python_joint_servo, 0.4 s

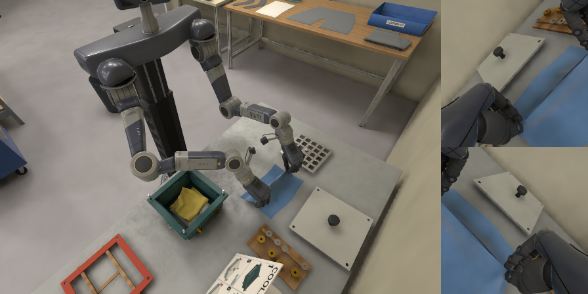R joints 21 66 -88 67 39 -53 47, 633 -58 55, 2 1 -100, 98 19 2, 0, tips 15 39 125, 24 51 126, 4 53 126, -13 47 122, -27 49 110. L joints -4 37 0 68 8 -68 -12, 639 139 54, 1 -1 -100, -97 26 -1, 0, tips 14 -40 125, 19 -54 126, 4 -51 126, -13 -47 122, -28 -49 110. Torso joints 646. Base. Camera 850 -464 916, -47 44 -76, 73 68 -5
right.servo_j([0.371, 1.144, -1.532, 1.177, 0.689, -0.932, 0.816])
right.gripper.move(0.000)
right.move_thumb(0.015, 0.039, 0.125)
right.move_index(0.024, 0.051, 0.126)
right.move_middle(0.004, 0.053, 0.126)
right.move_ring(-0.013, 0.047, 0.122)
right.move_little(-0.027, 0.049, 0.110)
left.servo_j([-0.062, 0.642, 0.009, 1.194, 0.134, -1.187, -0.218])
left.gripper.move(0.000)
left.move_thumb(0.014, -0.040, 0.125)
left.move_index(0.019, -0.054, 0.126)
left.move_middle(0.004, -0.051, 0.126)
left.move_ring(-0.013, -0.047, 0.122)
left.move_little(-0.028, -0.049, 0.110)
torso.move(0.646)
base.move(0.000, 0.000, 0.000)

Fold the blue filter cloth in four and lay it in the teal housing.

right.servo_j([0.372, 1.164, -1.546, 1.177, 0.713, -0.931, 0.817])
right.move_thumb(0.018, 0.063, 0.115)
right.move_index(0.020, 0.038, 0.120)
right.move_middle(0.004, 0.045, 0.122)
left.servo_j([-0.060, 0.645, 0.009, 1.203, 0.133, -1.199, -0.218])
left.move_thumb(0.017, -0.065, 0.115)
left.move_index(0.019, -0.037, 0.119)
left.move_middle(0.005, -0.043, 0.122)
left.move_ring(-0.013, -0.048, 0.121)
left.move_little(-0.028, -0.049, 0.109)
